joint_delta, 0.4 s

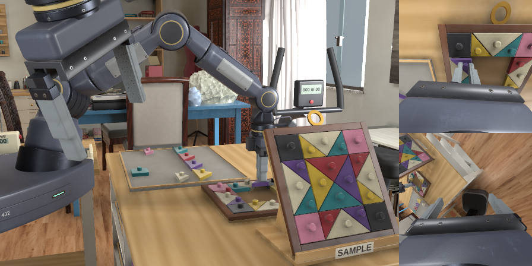R joints 6 43 9 42 -3 95 -3, 603 -236 1125, 0 39 -92, 4 -92 -39, 110. L joints 14 52 -36 68 14 54 -3, 511 502 847, 0 0 -100, 63 -78 0, 14. Torso joints 531. Base. Camera 919 -591 1197, -48 86 -19, 87 49 -1

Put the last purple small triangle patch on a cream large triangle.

L511510505499503488493498 B500500500
